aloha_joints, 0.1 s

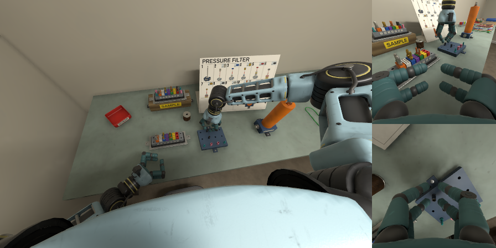R joints 91 47 -120 106 -98 62 11, 430 -200 47, 0 0 -100, -65 -76 0, 15, tips 19 -16 131, 19 15 131, -19 15 131, -19 -16 131. L joints -29 55 -39 126 -137 -11 -116, 299 63 75, 61 -76 -22, -78 -63 0, 20, tips 19 18 109, 19 -18 109, -19 -18 109, -19 18 109. Torso joints 796. Base. Head -11 58. Camera 120 -13 621, 52 -10 -85, -19 -98 0
[-0.507, 0.967, -0.677, 2.195, -2.389, -0.195, -2.017, 0.18, 0.019, 0.018, 0.109, 0.019, -0.018, 0.109, -0.019, -0.018, 0.109, -0.019, 0.018, 0.109, 1.589, 0.822, -2.088, 1.853, -1.709, 1.085, 0.194, 0.13, 0.019, -0.016, 0.131, 0.019, 0.015, 0.131, -0.019, 0.015, 0.131, -0.019, -0.016, 0.131, 0.796, 0.000, 0.000, 0.000, -0.190, 1.016]

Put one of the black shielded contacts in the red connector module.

[-0.507, 0.967, -0.677, 2.195, -2.390, -0.196, -2.017, 0.18, 0.019, 0.018, 0.109, 0.019, -0.018, 0.109, -0.019, -0.018, 0.109, -0.019, 0.018, 0.108, 1.563, 0.808, -2.095, 1.832, -1.728, 1.061, 0.197, 0.13, 0.019, -0.016, 0.131, 0.019, 0.015, 0.130, -0.019, 0.015, 0.131, -0.019, -0.016, 0.131, 0.796, 0.000, 0.000, 0.000, -0.190, 1.016]
